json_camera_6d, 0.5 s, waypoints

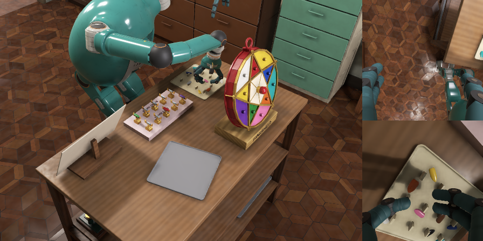R 114 -176 1726, -17 71 68, -98 -13 -11, 31, tips 0 -27 129, 12 22 130, -12 22 131. L 195 -565 1892, -1 73 68, -50 59 -64, 126, tips 0 75 145, 12 -74 147, -12 -74 147. Base. Camera 1090, 2 -73 -68
{"right": {"position": [0.114, -0.176, 1.726], "rotation": [-0.013, 0.689, -0.725, -0.985, -0.134, -0.109], "gripper": 0.031, "thumb": [0.000, -0.027, 0.129], "index": [0.012, 0.022, 0.130], "middle": [-0.012, 0.022, 0.131]}, "left": {"position": [0.195, -0.565, 1.892], "rotation": [0.866, 0.348, -0.360, -0.500, 0.585, -0.638], "gripper": 0.126, "thumb": [0.000, 0.075, 0.145], "index": [0.012, -0.074, 0.147], "middle": [-0.012, -0.074, 0.147]}, "base": [0.000, 0.000, 0.000]}

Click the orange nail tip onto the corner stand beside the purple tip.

{"right": {"position": [0.117, -0.173, 1.724], "rotation": [0.707, 0.494, -0.506, -0.702, 0.400, -0.590], "gripper": 0.022, "thumb": [0.000, -0.020, 0.129], "index": [0.012, 0.019, 0.131], "middle": [-0.012, 0.018, 0.131]}, "left": {"position": [0.195, -0.565, 1.891], "rotation": [0.866, 0.347, -0.360, -0.500, 0.585, -0.638], "gripper": 0.126, "thumb": [0.000, 0.075, 0.145], "index": [0.012, -0.074, 0.147], "middle": [-0.012, -0.074, 0.147]}, "base": [0.000, 0.000, 0.000]}
